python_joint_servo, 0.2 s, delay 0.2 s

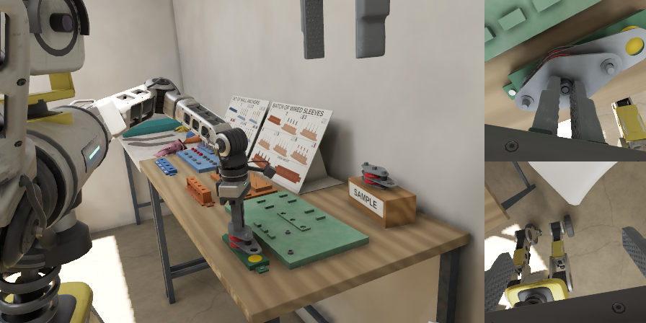R joints -22 147 49 78 -41 107 -148, 398 -243 1310, 0 0 -100, 0 -100 0, 110. L joints 107 62 -125 122 -94 70 -147, 357 260 908, 0 1 -100, -44 -90 -1, 12. Torso joints 434. Base. Camera 246 -583 1308, 15 95 -27, 98 -18 -9
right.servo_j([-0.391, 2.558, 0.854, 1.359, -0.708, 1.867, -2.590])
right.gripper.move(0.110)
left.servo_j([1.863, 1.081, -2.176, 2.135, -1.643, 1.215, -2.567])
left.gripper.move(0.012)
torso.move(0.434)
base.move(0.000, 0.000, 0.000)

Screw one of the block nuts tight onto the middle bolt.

left.servo_j([1.861, 1.084, -2.173, 2.132, -1.642, 1.216, -2.515])
left.gripper.move(0.027)
